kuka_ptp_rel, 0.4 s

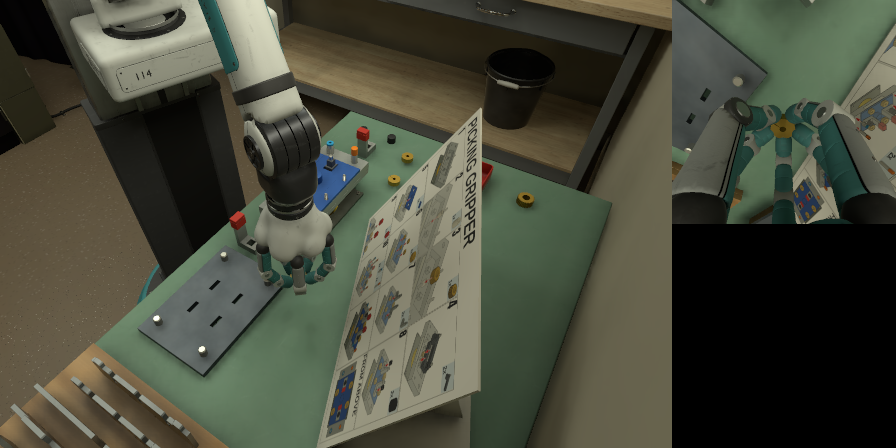R joints 0 38 111 0 31 -8, 552 2 69, 0 0 -100, 99 15 0, 18, tips 0 -18 146, 16 -6 146, 9 13 146, -10 13 146, -17 -5 147. Torso joints 775. Base. Camera 938 -186 636, -57 38 -73, 57 82 -2

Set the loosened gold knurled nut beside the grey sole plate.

PTP_REL {A1 2.24, A2 6.64, A3 -4.81, A4 0.39, A5 -1.75, A6 18.34}
GRIP(3.3)
